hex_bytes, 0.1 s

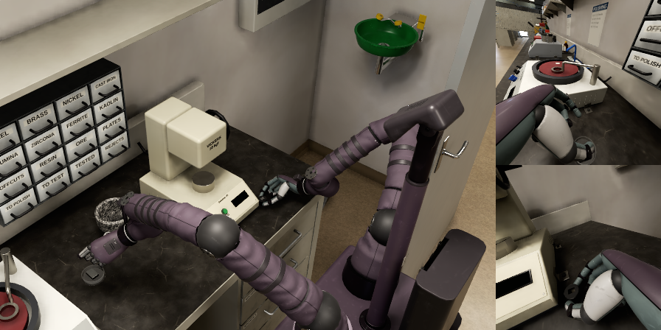R 105 1429 1521, -75 62 -23, -29 0 96, 14, tips 15 19 140, 15 62 140, 7 35 79, -9 33 69, -22 32 61. L -418 1295 1144, -48 75 45, 68 0 73, 31, tips 15 -9 140, 15 -74 140, 7 -35 80, -9 -32 70, -22 -31 62. Camera 1445, 2 64 77, 100 -3 0

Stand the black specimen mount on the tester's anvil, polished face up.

800800800800800800FFF8058197F88027ED7FC8008017F28008008008008067E9800800800800800800BB8800800800800800800800800800800800800800800800
